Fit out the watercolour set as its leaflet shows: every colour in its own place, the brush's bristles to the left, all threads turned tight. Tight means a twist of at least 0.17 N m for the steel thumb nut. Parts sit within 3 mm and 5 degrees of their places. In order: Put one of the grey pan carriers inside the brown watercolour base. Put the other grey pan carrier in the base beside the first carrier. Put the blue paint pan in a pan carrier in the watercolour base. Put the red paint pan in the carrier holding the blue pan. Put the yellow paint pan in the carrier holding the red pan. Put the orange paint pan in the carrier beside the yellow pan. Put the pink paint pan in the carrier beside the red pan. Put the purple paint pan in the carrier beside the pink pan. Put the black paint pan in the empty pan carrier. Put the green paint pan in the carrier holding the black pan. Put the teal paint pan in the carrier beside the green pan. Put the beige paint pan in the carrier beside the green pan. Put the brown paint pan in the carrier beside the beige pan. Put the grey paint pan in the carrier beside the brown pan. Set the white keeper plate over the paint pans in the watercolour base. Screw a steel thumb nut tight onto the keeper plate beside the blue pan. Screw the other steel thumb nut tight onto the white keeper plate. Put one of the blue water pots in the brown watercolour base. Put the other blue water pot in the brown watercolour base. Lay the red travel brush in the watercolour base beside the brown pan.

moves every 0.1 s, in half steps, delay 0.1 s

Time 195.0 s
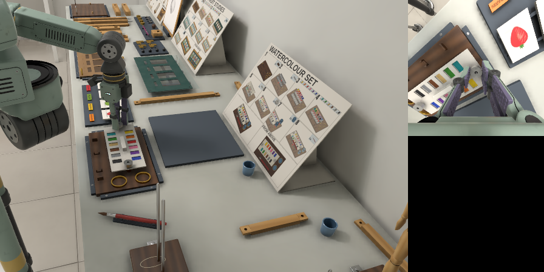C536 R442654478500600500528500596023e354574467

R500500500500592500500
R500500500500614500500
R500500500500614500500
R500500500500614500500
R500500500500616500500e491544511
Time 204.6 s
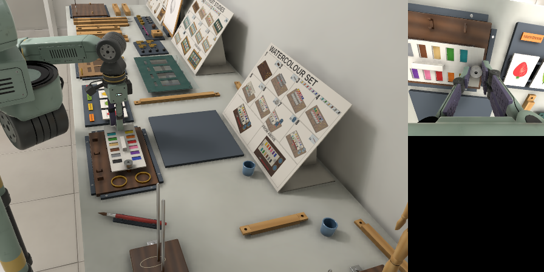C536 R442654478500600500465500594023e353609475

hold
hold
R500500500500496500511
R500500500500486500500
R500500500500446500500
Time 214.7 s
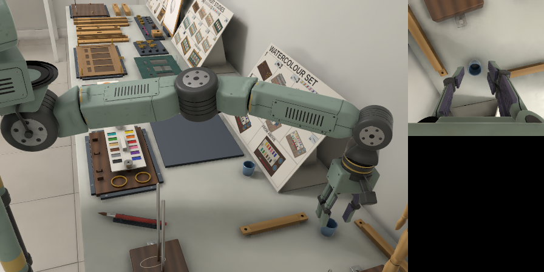C536 R587649388500600500400500493049e503593419

R500500503
hold
hold
hold
R501510508
R502518514
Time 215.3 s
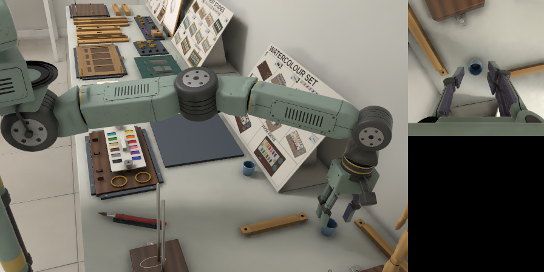C536 R587649388500600500400500493049e503593420

R500522513
R501522506
R502526501
R500530500
R500526500
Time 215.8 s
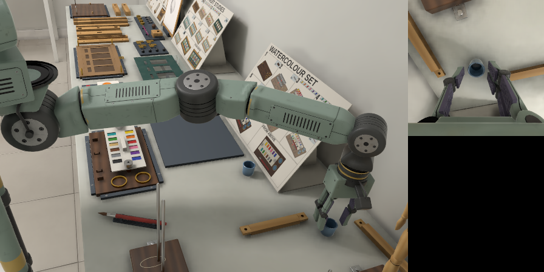C536 R588656390500600500400500493049e503596422

R500516500
hold
hold
R500500500500500500481
hold
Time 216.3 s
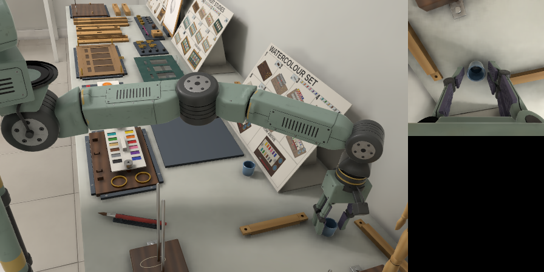C536 R587659390500600500400500493049e503597422

hold
hold
hold
hold
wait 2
R500486500
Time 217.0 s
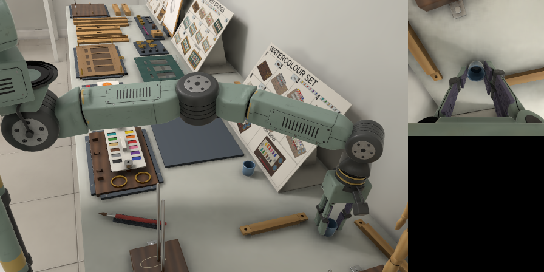C536 R587659390500600500400500493034e503597422

R499468502
R495444504
R485430509500502500500
R458430528
R428442547499504502500
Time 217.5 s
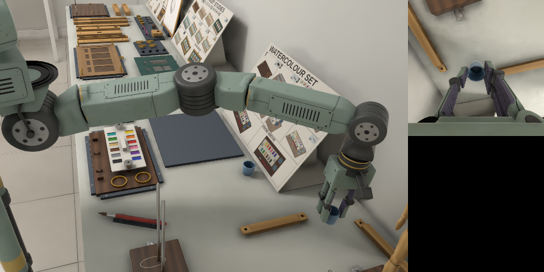C536 R585647392501600500400501494034e502592424

R405464563499504502500
R397480564498504503500e432458622
R396490566499504504500
R396490566499504504500
R402492561499504502500
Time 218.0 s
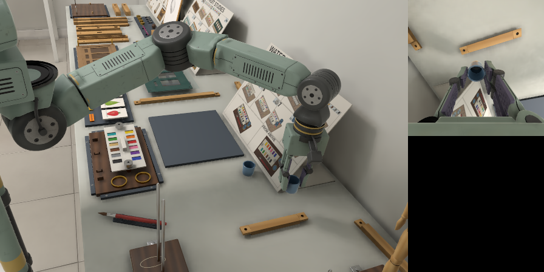C536 R561639408501600500400501497034e487580454

R415494553499504502500e432496574
R436496539e454518556
R460498525500502503500e473520535
R483500512
R494500505
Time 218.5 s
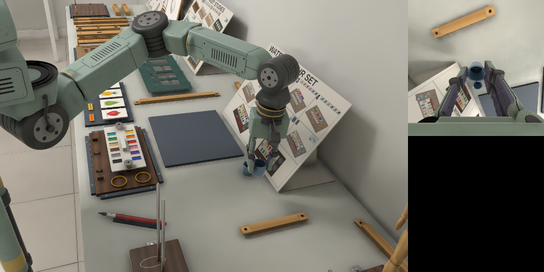C536 R544638419501600500400501500034e472580472

hold
hold
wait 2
B496500500
B485500500
B470500500
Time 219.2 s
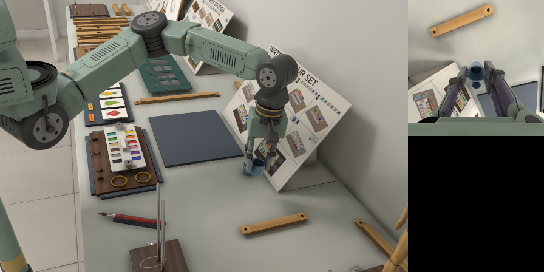C536 R543638418500600500400500500034e471580472

B455500500
B445500500
B441500500
B444500499
B454500499
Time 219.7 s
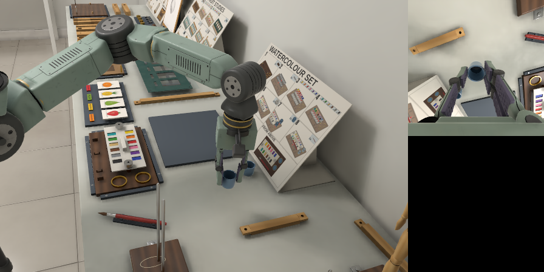C536 R522638404500600500400500500034e452580459

B467500500
R503502502499500502500 B482500500
hold
hold
hold
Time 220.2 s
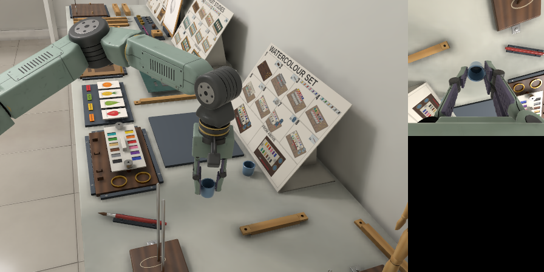C536 R512638397500600500400500500034e439580451

hold
hold
hold
R498500503
R481502511500496500500
R460504525500492500500
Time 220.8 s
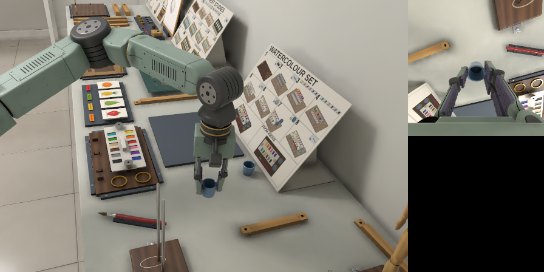C536 R512638397500600500400500500034e440580451

R434506543500486500500
R414506555499482502500
R402508561499480502500
R401508562499480502500
R398510566500480503500
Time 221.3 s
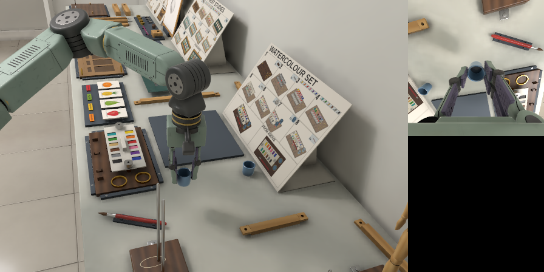C536 R495639408501600500401501488034e422579463

R401514562500480503500
R410528557500480503500
R427538545499482502500
R455540528500488503500
R480532512502494501500
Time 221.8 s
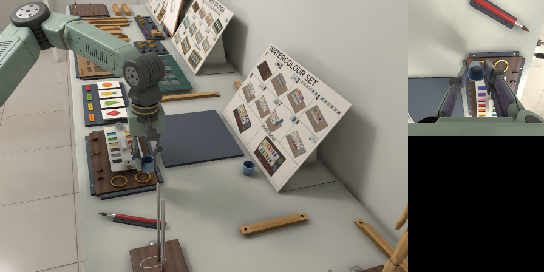C536 R471645423500600500404500470034e395580472

R495518504
hold
hold
R500500500
hold
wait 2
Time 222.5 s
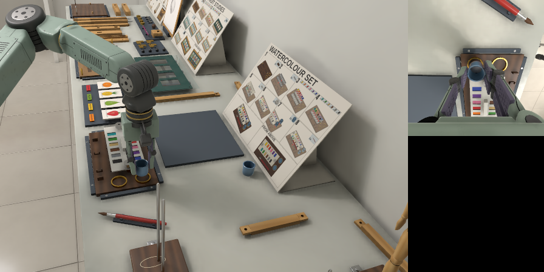C536 R469650425500600500405500468034e392582473

hold
hold
R502500501
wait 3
R503512502
R505522504
R503522502
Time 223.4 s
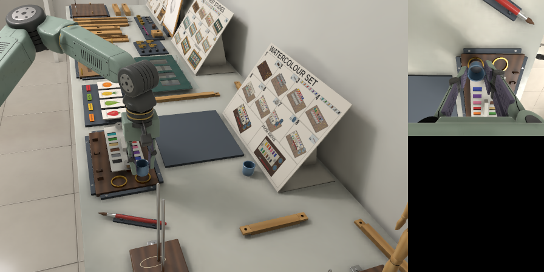C536 R469650425500600500405500468034e393582473

R500514500
R500510500
R500510500
R500510500
R500508500
